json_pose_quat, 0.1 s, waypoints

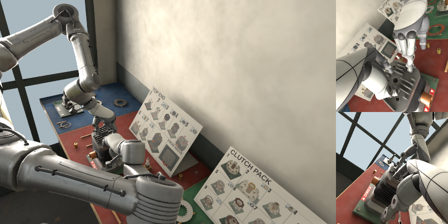R 431 -83 1021, 0 35 -94, 0 94 35, 69, tips 9 -10 133, 17 103 137, 7 47 80, -11 44 71. L 458 10 1048, 0 0 -100, -82 58 0, 25, tips 14 -22 134, 17 -79 135, 7 -48 68, -11 -47 60. Base. Camera 155 -748 1757, 53 62 -58, 80 -59 11
{"right": {"position": [0.431, -0.083, 1.021], "rotation": [0.001, 0.001, -0.984, -0.176], "gripper": 0.069, "thumb": [0.009, -0.010, 0.133], "index": [0.017, 0.103, 0.137], "middle": [0.007, 0.047, 0.080], "ring": [-0.011, 0.044, 0.071]}, "left": {"position": [0.458, 0.010, 1.048], "rotation": [0.001, 0.459, -0.889, -0.001], "gripper": 0.025, "thumb": [0.014, -0.022, 0.134], "index": [0.017, -0.079, 0.135], "middle": [0.007, -0.048, 0.068], "ring": [-0.011, -0.047, 0.060]}, "base": [0.000, 0.000, 0.000]}

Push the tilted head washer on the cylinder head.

{"right": {"position": [0.430, -0.081, 1.020], "rotation": [0.004, 0.006, -0.985, -0.173], "gripper": 0.068, "thumb": [0.009, -0.009, 0.133], "index": [0.017, 0.102, 0.137]}, "left": {"position": [0.458, 0.010, 1.050], "rotation": [0.001, 0.457, -0.889, -0.001], "gripper": 0.011, "thumb": [0.017, -0.045, 0.128], "index": [0.020, -0.055, 0.129], "ring": [-0.011, -0.046, 0.060]}, "base": [0.000, -0.001, -0.001]}
